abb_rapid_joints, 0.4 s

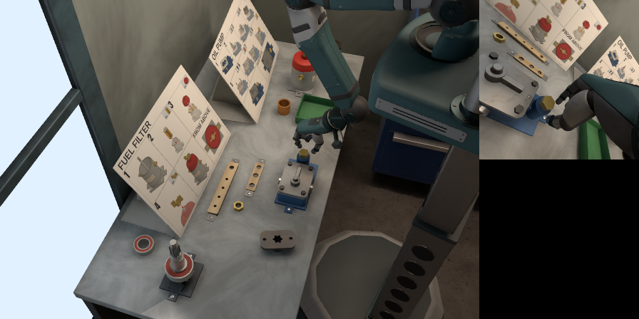R joints -4 96 121 -74 -3, 326 32 80, 1 -3 -100, 99 11 1, 17, tips 15 24 124, 15 70 126, 6 43 74. Torso joints 981. Camera -69 938 1207, 37 -52 -77, -83 -56 -2
MoveAbsJ [-4.0,95.6,121.0,-74.1,-2.6], vmax, fine, tool0;
g_MoveTo 17.2;
Set_thumb [14.8,24.4,124.4];
Set_index [14.9,69.9,125.6];
Set_middle [6.5,43.2,73.7];
Set_torso [981.5];

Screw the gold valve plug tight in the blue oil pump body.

MoveAbsJ [-4.5,93.8,119.8,-70.7,-0.2], vmax, fine, tool0;
Set_thumb [14.9,24.2,124.5];
Set_index [14.8,69.4,125.5];
Set_middle [6.4,43.2,73.8];
